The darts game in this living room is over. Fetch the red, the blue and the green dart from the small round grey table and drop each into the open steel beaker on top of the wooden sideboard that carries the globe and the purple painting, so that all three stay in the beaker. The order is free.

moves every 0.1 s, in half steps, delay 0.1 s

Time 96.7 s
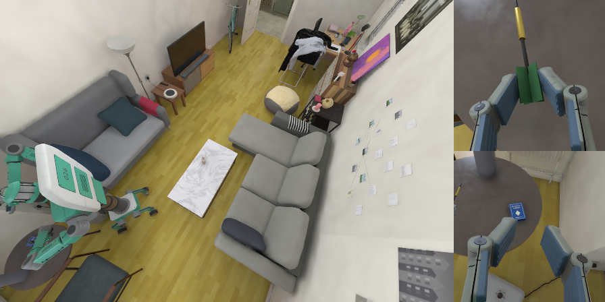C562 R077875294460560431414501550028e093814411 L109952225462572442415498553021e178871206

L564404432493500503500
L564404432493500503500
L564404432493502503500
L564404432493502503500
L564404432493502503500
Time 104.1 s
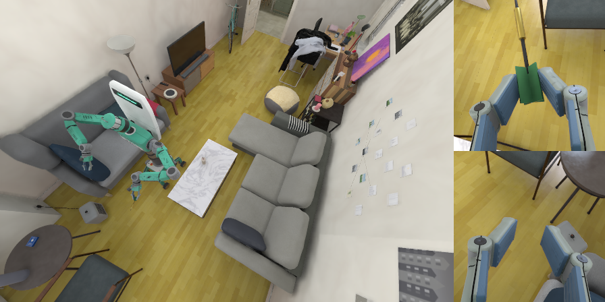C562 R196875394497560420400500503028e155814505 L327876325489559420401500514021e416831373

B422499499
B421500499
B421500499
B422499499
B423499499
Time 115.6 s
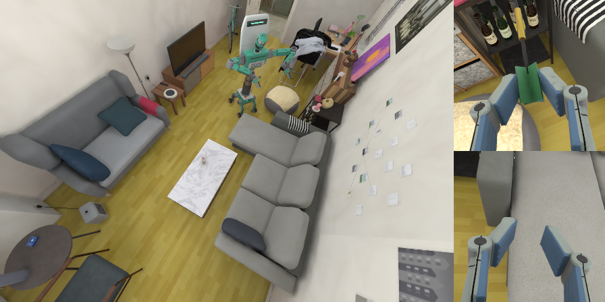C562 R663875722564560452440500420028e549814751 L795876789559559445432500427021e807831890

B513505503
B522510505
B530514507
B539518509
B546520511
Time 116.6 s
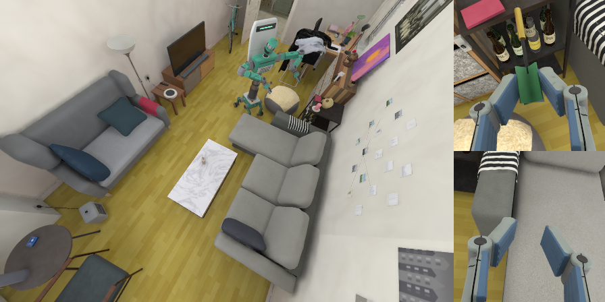C562 R709876692567560456445501416028e593814714 L835876768563559449437500422021e841831870

B564529515
B563528515
B559526514
B555525513
B550522512
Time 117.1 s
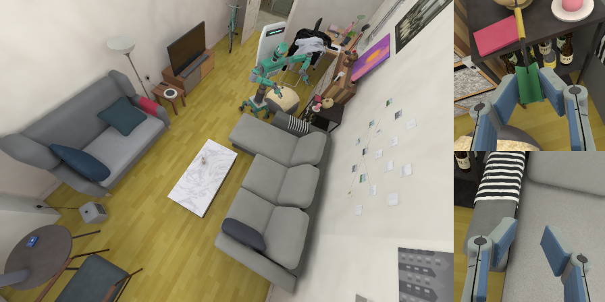C562 R742876674569560460449500414028e621814693 L865876756565559452441500419021e862831860

B544519510
B536516509
B527512507
B519508505
B510504502
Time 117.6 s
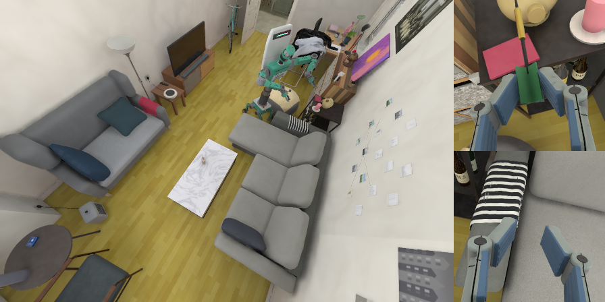C562 R765875663570560462452500412028e645814676 L885876750566559454444500417021e880831852

B507502500
B516502500
B532504500
B546506500
B553507499
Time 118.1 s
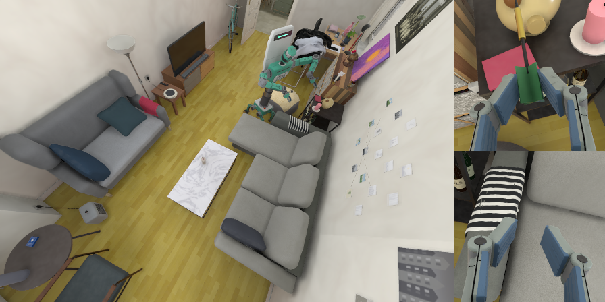C562 R771875656571559462452500412028e652814669 L890875742567558454444500417021e886831845

B554507499
B549506500
B537505500
B521502500
hold
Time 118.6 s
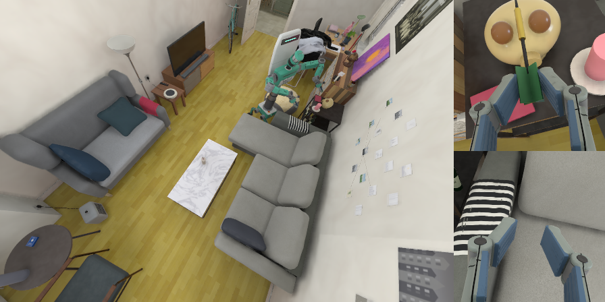C562 R788876637570560462452500412028e669814650 L908877723566559455444500417021e903831826

hold
hold
hold
hold
hold
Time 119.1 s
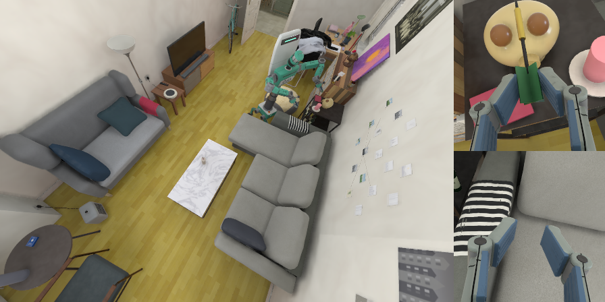C562 R787875636571560462452500412028e669814649 L907876723567559454444500417021e904831824

hold
hold
hold
L504488503505504497500
L511476508511510494500
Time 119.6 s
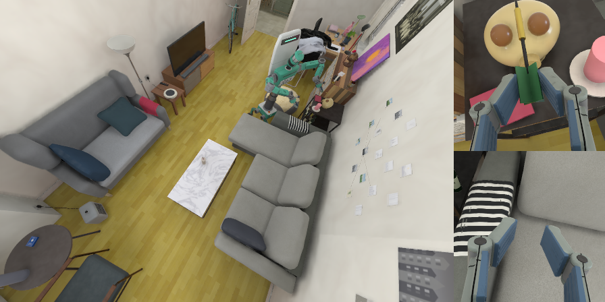C562 R788875637571560462452500412028e670814649 L908876723567559454443500418021e904831825

L524460514520518491500
L533446518529524487500
L543432519537530484500
L549424522544534481500
L553420523546538479500
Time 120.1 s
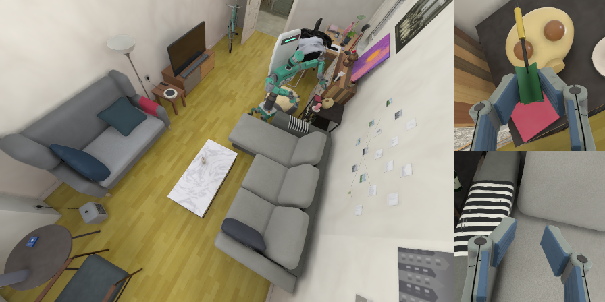C562 R788875637571560462452500412028e670814649 L916863727564563456429526434021e902830832

L553420525546538477500
L553420525546538477500
L551420525546538479500
L551418523546538479500
L551418523544538477500
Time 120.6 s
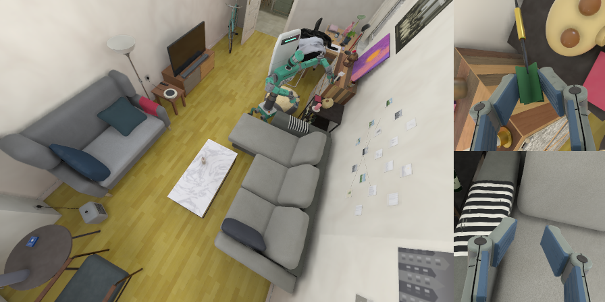C562 R788875637571560462452500412028e670814649 L931843733561569462422558479021e900825836

L553418525544538477500
L553420525546538477500
L551426525546538479500
L551436523546540479500
L551450525544540481500
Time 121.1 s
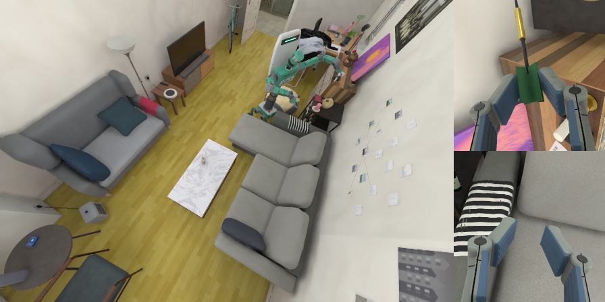C562 R788875637571560462452500412028e670814649 L946824739562572469436570532021e898817834

L553462525543542483500e501488482
L553476525543544487500
L551486523542544489500
L551490523543544487500
L551490525543546487500
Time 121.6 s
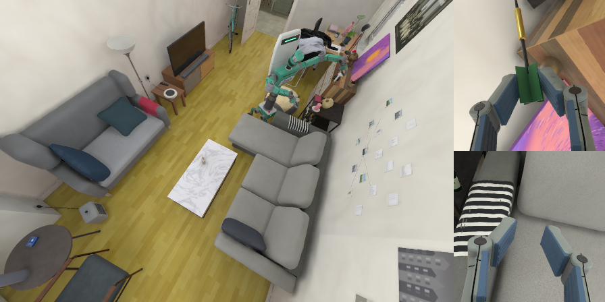C562 R788875637571560462452500412028e670814649 L961817745560576473466554577021e898813830

L551490525542546489500
L551490525542544489500
L551490525542544489500
L549488522540544489500
L541490521536538490500
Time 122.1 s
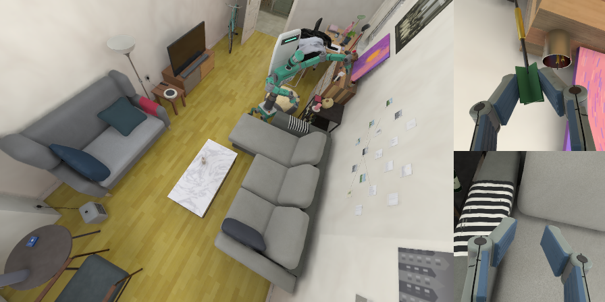C562 R788875637571560462452500412028e670814649 L975816752557579479507521598021e898810825

L533492518530530491500
L520492512519520493500
L511492506511512496500
L502494502505506497500
L498496502502502498500
